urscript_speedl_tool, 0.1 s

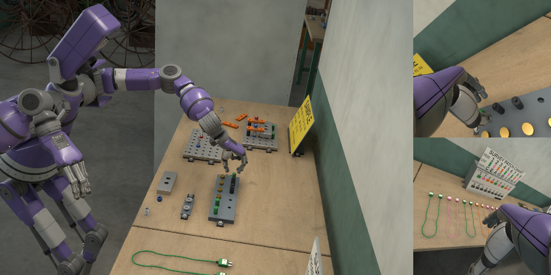R -307 636 872, 0 100 0, 76 0 -65, 96, tips 15 -12 123, 21 106 124, 4 106 125, -13 107 122. L 165 865 1328, 0 100 0, -99 0 -12, 30, tips 15 -25 125, 24 -69 126, 6 -69 125, -10 -40 67. Base. Camera 954, 3 48 88, 100 -7 0

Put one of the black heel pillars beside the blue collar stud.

speedl(in_tool([0.000, 0.000, 0.000, 0.00, 0.00, 0.00]), a=5) # right
rq_move(0) # right
set_thumb([0.000, 0.000, 0.000]) # right
set_index([0.000, 0.000, 0.000]) # right
set_middle([0.000, 0.000, 0.000]) # right
set_ring([0.000, 0.000, 0.000]) # right
speedl(in_tool([0.031, -0.009, 0.030, 0.00, 0.00, 0.00]), a=5) # left
rq_move(176) # left
set_thumb([0.000, 0.000, 0.000]) # left
set_index([0.000, 0.000, 0.000]) # left
set_middle([0.000, 0.000, 0.000]) # left
set_ring([0.000, 0.000, 0.000]) # left
set_base([0.000, 0.000, 0.00])
